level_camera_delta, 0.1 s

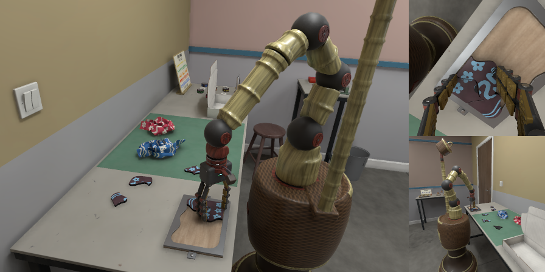R 60 621 739, 1 100 -1, -84 1 -54, 78. Base. Camera 653, 2 43 90, 100 -5 0

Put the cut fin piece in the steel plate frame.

R500501501500500500510
